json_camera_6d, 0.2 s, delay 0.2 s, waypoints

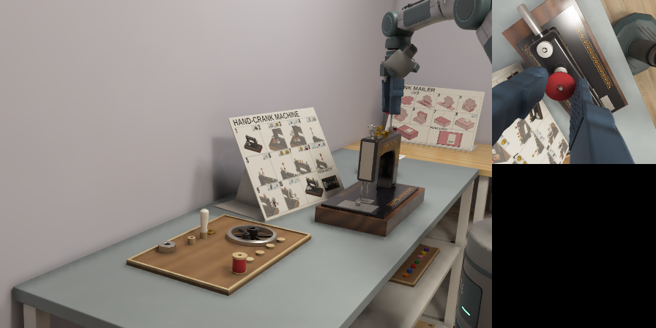R 437 -158 1767, -3 99 11, 21 11 -97, 30. Base. Camera 521, 5 -97 -23
{"arm": {"position": [0.437, -0.158, 1.767], "rotation": [0.977, 0.001, 0.215, 0.214, 0.114, -0.970], "gripper": 0.030}, "base": [0.000, 0.000, 0.000]}

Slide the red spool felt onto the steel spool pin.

{"arm": {"position": [0.436, -0.143, 1.769], "rotation": [0.977, 0.001, 0.215, 0.214, 0.115, -0.970], "gripper": 0.028}, "base": [0.000, 0.000, 0.000]}
